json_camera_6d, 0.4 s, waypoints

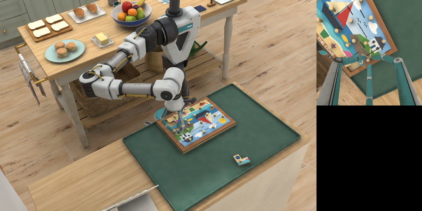R 81 106 1524, 7 72 69, -50 62 -60, 27, tips 0 -20 200, 17 10 199, -17 10 200. Base. Camera 1193, -7 -72 -69
{"arm": {"position": [0.081, 0.106, 1.524], "rotation": [0.863, 0.299, -0.408, -0.500, 0.623, -0.602], "gripper": 0.027, "thumb": [0.000, -0.020, 0.200], "index": [0.017, 0.010, 0.199], "middle": [-0.017, 0.010, 0.200]}, "base": [0.000, 0.000, 0.000]}

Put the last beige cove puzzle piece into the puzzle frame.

{"arm": {"position": [0.221, 0.149, 1.441], "rotation": [0.721, 0.438, -0.537, -0.690, 0.533, -0.490], "gripper": 0.027, "thumb": [0.000, -0.020, 0.200], "index": [0.017, 0.010, 0.199], "middle": [-0.017, 0.010, 0.200]}, "base": [0.000, 0.000, 0.000]}
